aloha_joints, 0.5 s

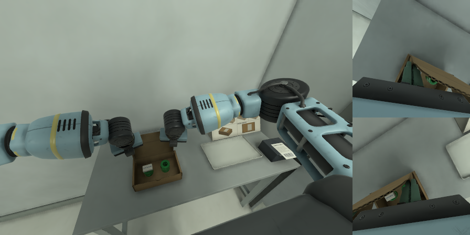R joints 113 25 -111 104 71 -71 99, 510 -105 174, 36 -6 -93, -26 -97 -3, 2. L joints 110 24 -108 102 70 -73 97, 511 95 172, 35 6 -93, 23 -97 2, 2. Torso joints 490. Base. Head -15 37. Camera 134 -22 627, 77 -20 -61, -25 -97 0
[1.918, 0.421, -1.889, 1.781, 1.223, -1.280, 1.692, 0.02, 1.964, 0.439, -1.944, 1.812, 1.233, -1.241, 1.733, 0.02, 0.490, 0.000, 0.000, 0.000, -0.255, 0.653]

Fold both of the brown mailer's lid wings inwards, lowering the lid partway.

[1.883, 0.439, -1.982, 2.015, 0.823, -1.334, 1.991, 0.02, 1.929, 0.447, -2.033, 2.036, 0.828, -1.304, 2.035, 0.00, 0.490, 0.000, 0.000, 0.000, -0.254, 0.653]
